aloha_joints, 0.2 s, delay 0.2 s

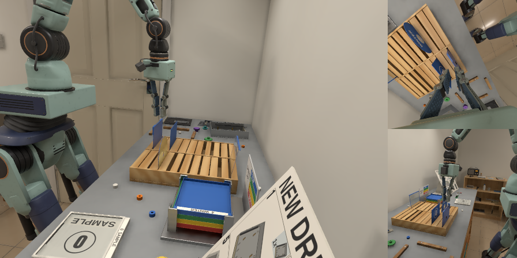R joints -7 17 1 127 9 35 -74, 401 76 980, 1 10 -99, -96 28 2, 16. Torso joints 410. Base. Camera 628 -742 1178, -11 95 -29, 99 14 7
[-0.118, 0.289, 0.013, 2.219, 0.163, 0.614, -1.291, 0.12, 0.410, 0.000, 0.000, 0.000]

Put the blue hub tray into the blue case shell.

[-0.218, 0.302, 0.039, 2.218, -0.016, 0.619, -1.322, 0.11, 0.410, 0.000, 0.000, 0.000]
